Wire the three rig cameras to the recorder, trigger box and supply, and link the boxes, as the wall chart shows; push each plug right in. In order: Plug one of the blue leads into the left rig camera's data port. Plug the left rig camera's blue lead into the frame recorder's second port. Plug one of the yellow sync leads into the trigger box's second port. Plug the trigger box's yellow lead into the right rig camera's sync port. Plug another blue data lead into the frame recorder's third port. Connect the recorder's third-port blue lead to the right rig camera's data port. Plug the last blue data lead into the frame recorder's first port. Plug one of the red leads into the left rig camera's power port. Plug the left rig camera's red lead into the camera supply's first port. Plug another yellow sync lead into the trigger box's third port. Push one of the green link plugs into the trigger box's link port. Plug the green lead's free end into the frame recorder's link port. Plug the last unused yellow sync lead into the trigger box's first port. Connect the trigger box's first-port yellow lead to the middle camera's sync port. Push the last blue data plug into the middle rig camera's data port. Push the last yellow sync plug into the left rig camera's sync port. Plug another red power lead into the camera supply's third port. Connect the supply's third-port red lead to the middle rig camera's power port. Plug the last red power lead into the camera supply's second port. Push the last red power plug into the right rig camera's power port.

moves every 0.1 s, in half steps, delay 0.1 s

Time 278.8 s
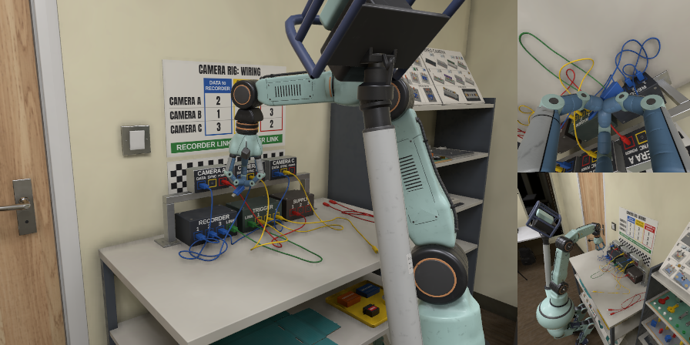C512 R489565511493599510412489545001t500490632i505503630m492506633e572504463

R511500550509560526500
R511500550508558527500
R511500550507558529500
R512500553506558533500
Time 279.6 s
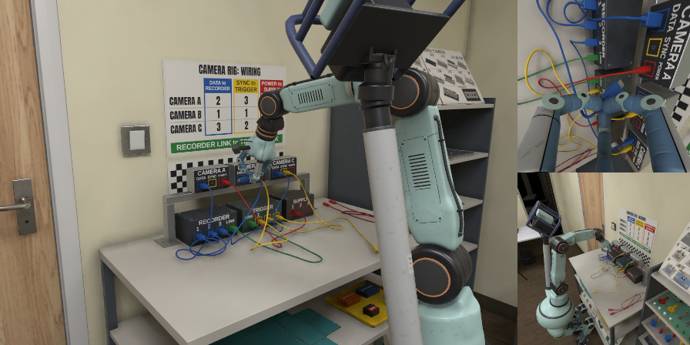C512 R494564536471588537497460592001t500490632i505503630m492506633e581501459

R509502549499550538500
R504506541499536530500
R498512536501524519500
R491518527501512510500
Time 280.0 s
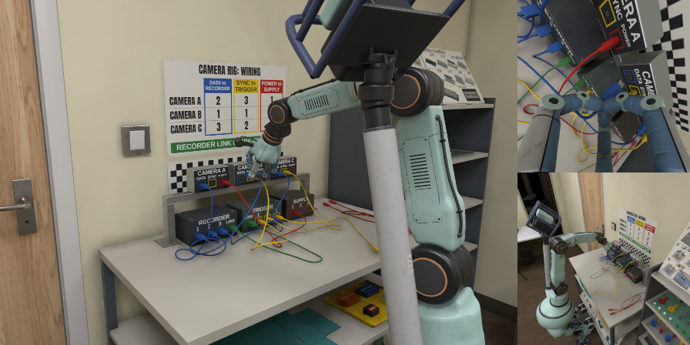C512 R495565547464580548538466586001t500490632i505503630m492506633e582501458

R486522520
R488518514
R492512509
hold
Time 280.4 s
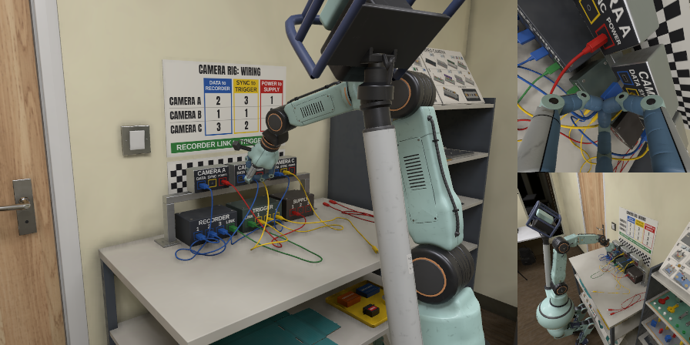C512 R493569552463578550544467584001t500490632i505503630m492506633e579502461

hold
R500500500
hold
R499500502500502500500
R495502509497508501500
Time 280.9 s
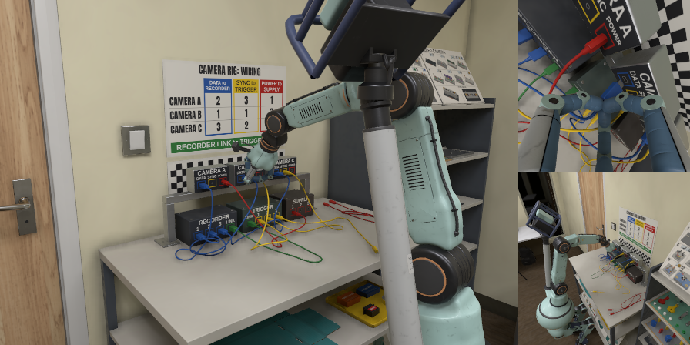C512 R492570552463578550544467584001t500490632i505503630m492506633e578503462

R491504516494514499500
R490504513494512499500
R495504509497506501500
R500504504
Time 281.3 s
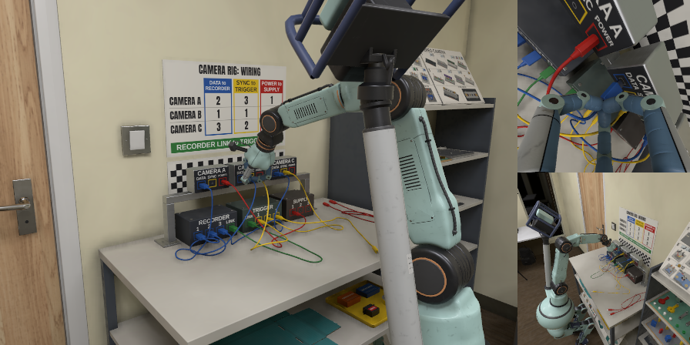C512 R491570554467580550549469581001t500490632i505503630m492506633e575504464

R500504504
R500506504
R502504505
R499502506
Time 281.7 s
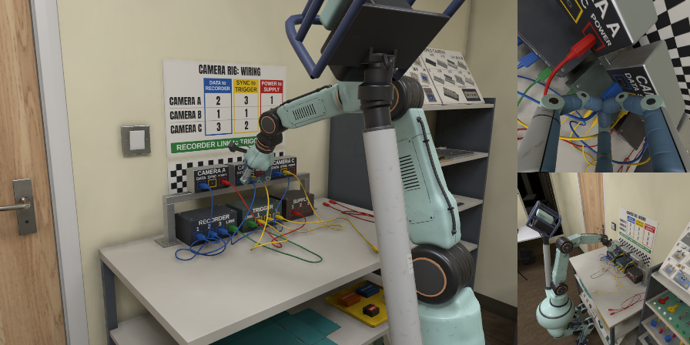C512 R491571555467580550551470581001t500490632i505503630m492506633e574504465

R497502505
R494500506
R494498506
hold
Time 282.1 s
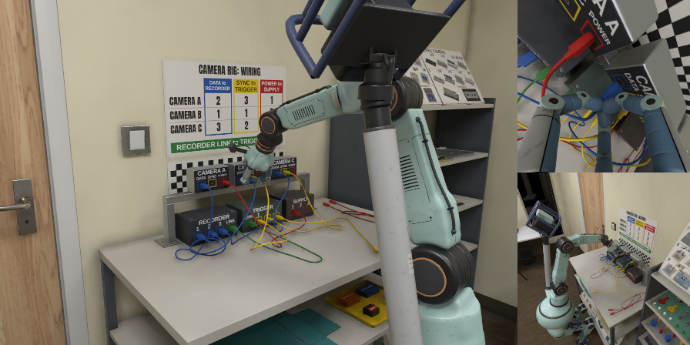C512 R491572556467580550551470581001t500490632i505503630m492506633e574504466

R495500504
hold
hold
R493500508t500507496i495497497m509494494
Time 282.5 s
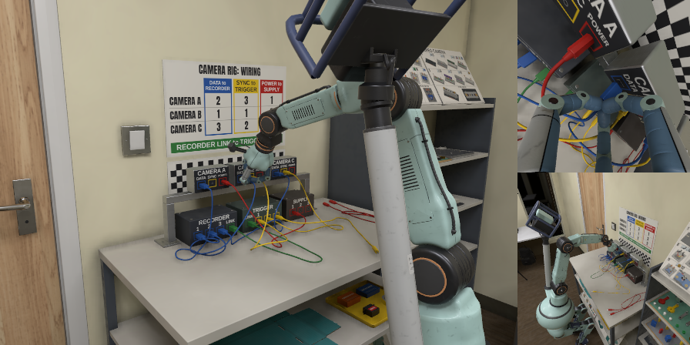C512 R491571556467580550551470581001t500490632i505503630m491505633e574505466

R491498511m510494493
R490500513i494497496
R488500514
R487502515
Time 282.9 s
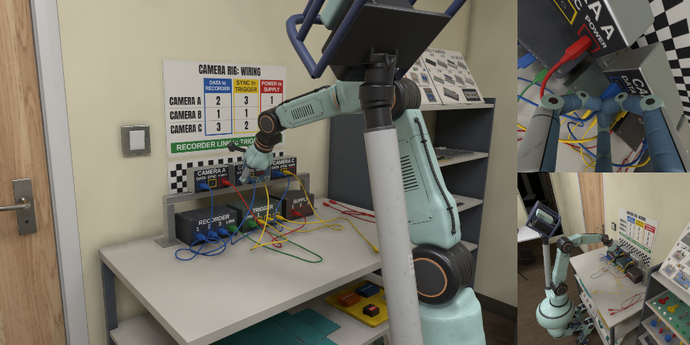C512 R490571557467580550551470581001t500490633i505503630m491505633e573505466

R488502514
R490500513
hold
hold
R493502508
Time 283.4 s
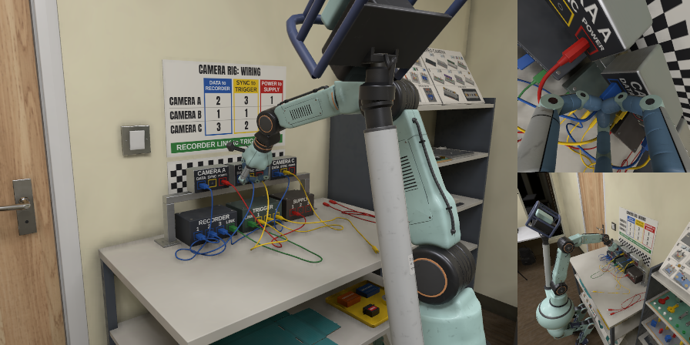C512 R489571558468580550550470581001t500489632i505502630m491505633e572505467

R498502503
R500502500
R502502497
R504500498t500504497i498499499m506497495
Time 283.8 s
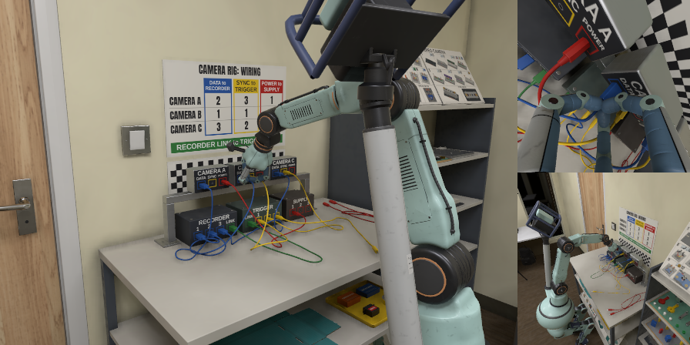C512 R490571558467580550551470581001t500490633i505503630m491505633e573505467

R504500498t500497499i505503501m499500498
R505498496t500493499i509505502m494503499
R506494494t500493500i509506502m493503500
R505488491i506504502
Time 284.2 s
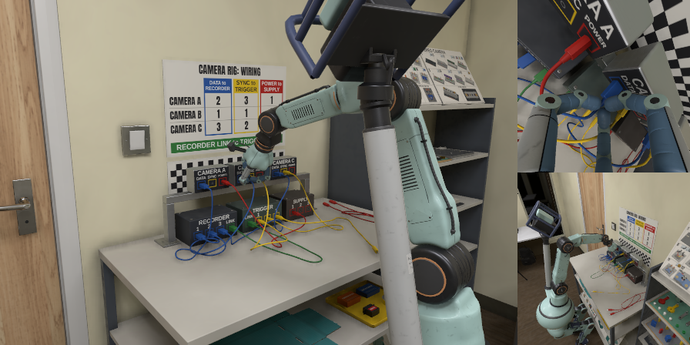C512 R490571557467580550551470581010t500486632i511506631m489507632e573505466

R505480491
R507474492
R507472492
R505482496
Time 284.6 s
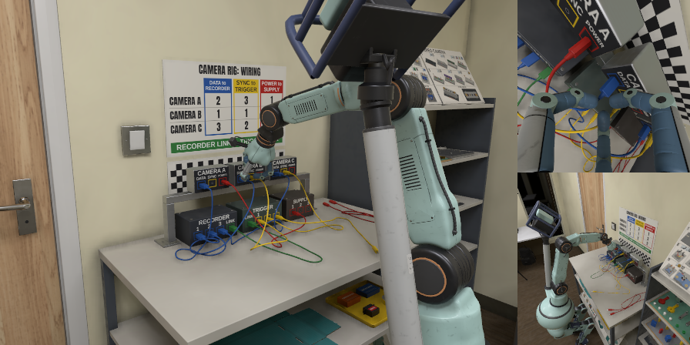C512 R492566555467580550551470581018t500483632i515509633m485508633e575504464

hold
R500500500
hold
R501500498
R508496491
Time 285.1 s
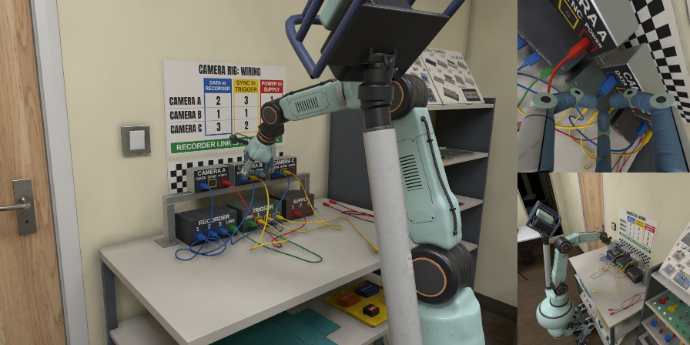C512 R492565554467580550551470581018t500483632i515509633m485508633e576503463

R518494480499500497500
R535496471500494488500
R546500468500484479500
R551508476500474468500
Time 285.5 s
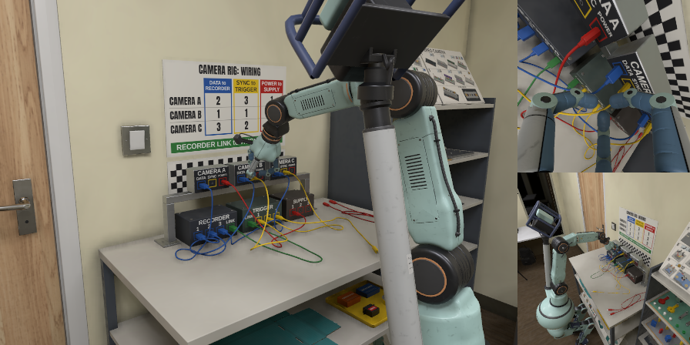C512 R498564550470582549546467583018t500483632i515509633m485508633e580502460

R555516485497466457500
R557522489494460453500
R557522489491456456500
R558522487488454456500
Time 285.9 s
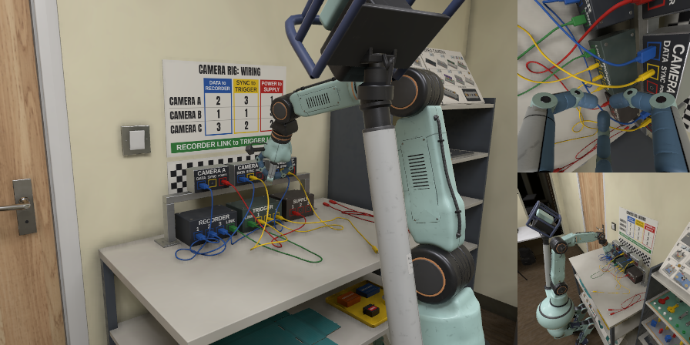C512 R510568546484590541511461591018t500483632i515509633m485508633e582501458

R557522489486454460500
R559522490481454464500
R559522490479452468500
R560524488476450470500
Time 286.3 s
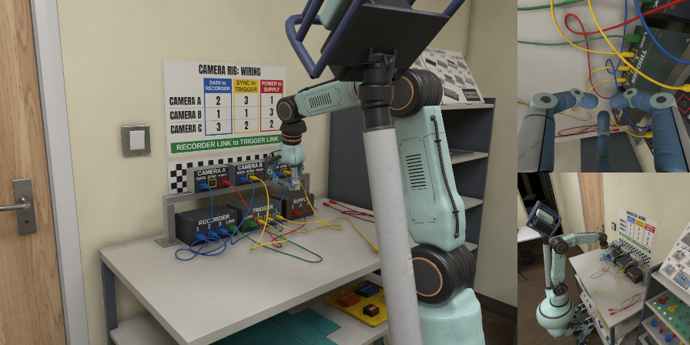C512 R523573543498596527468474591018t500483632i515509633m485508633e581501459

R559524490474450474500
R559524490473450478500
R560524488471448481500
R560522488468448487500
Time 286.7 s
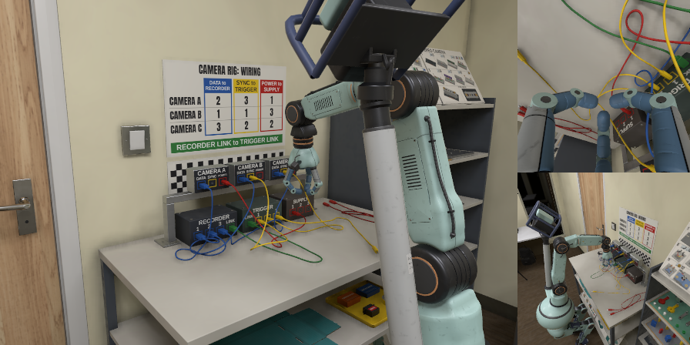C512 R537578539508599509433499574018t500483632i515509633m485508633e580502461

R559522490467448493500
R561524491467448497500
R561524489466448499500
R561524489466448504500
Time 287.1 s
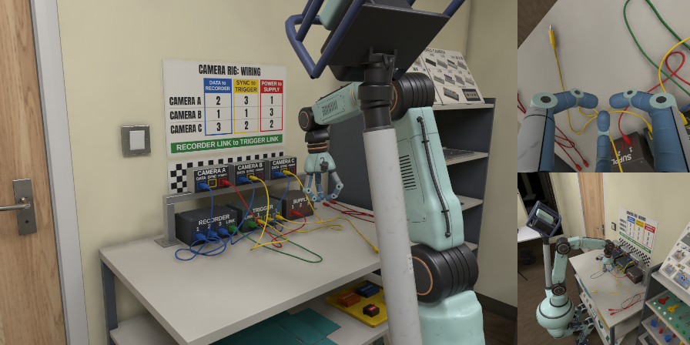C512 R550583536513599489410516541018t500483632i515509633m485508633e579503465

R561524489465448510500
R561524489466450515500
R559524490467452518500
R561524489468452523500
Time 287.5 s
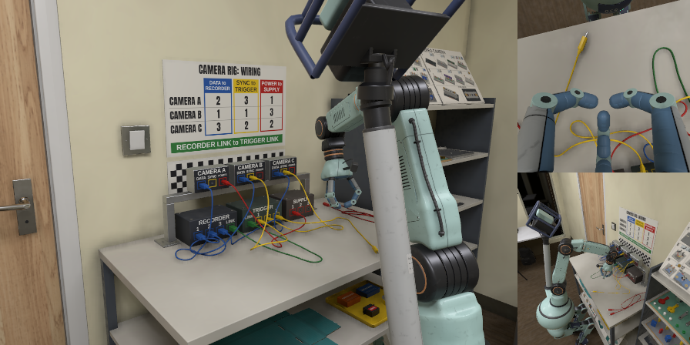C512 R564588533512594469401512500018t500483632i515509633m485508633e579505470

R559524490469454526500
R560524488472456530500
R557524489473460531500
R546528492480468528500
